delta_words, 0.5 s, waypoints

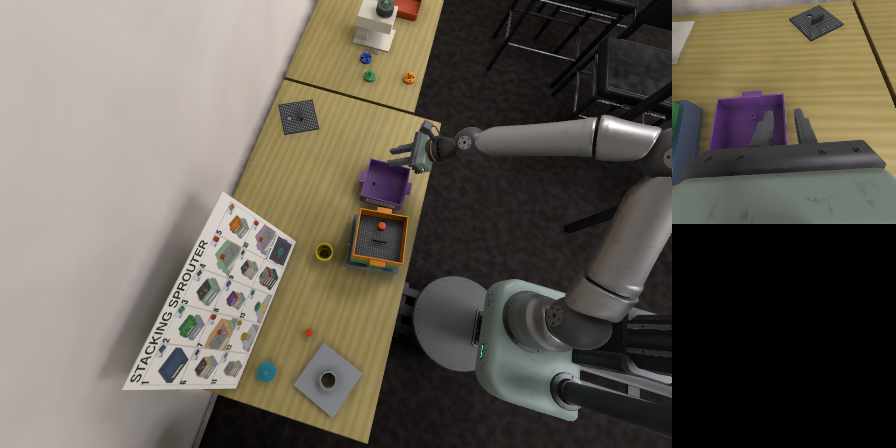R 203 816 458, -71 68 19, 26 0 97, 30. Base. Camera 906, 4 96 29, 100 -4 0

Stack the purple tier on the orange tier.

R left 1 down 48 tipaway 0
